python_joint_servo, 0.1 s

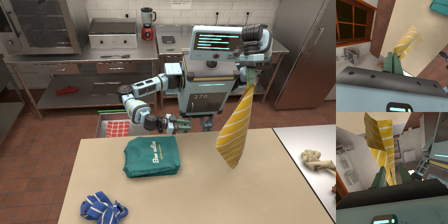R joints 100 72 -84 105 163 -60 -80, 431 -214 1194, -2 98 -21, -100 -2 0, 37. L joints 153 -2 -81 41 -83 114 -38, 478 37 1499, 44 5 -89, -89 -12 -45, 3. Torso joints 489. Base. Camera 1210 -435 2004, -74 10 -67, 11 99 3
right.servo_j([1.753, 1.253, -1.466, 1.828, 2.853, -1.039, -1.388])
right.gripper.move(0.037)
left.servo_j([2.670, -0.032, -1.420, 0.715, -1.442, 1.983, -0.660])
left.gripper.move(0.003)
torso.move(0.489)
base.move(0.000, 0.000, 0.000)

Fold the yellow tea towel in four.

left.servo_j([2.672, -0.054, -1.440, 0.667, -1.457, 2.011, -0.785])
left.gripper.move(0.004)
